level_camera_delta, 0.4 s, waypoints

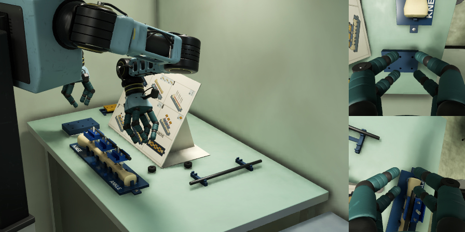R -94 651 1453, 20 81 -55, -66 -31 -69, 21, tips 18 -19 131, 19 19 131, -19 19 131, -19 -19 131. L -346 655 1779, 1 100 0, -85 0 -53, 24, tips 19 20 131, 19 -20 131, -19 -19 131, -19 20 131. Base. Camera 795, 0 37 93, 100 0 0

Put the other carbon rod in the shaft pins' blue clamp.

R619500472515443501499t500500500i500500500m500500500r500500500 L500500500500500500501t500500500i500500500m500500500r500500500 B500500500
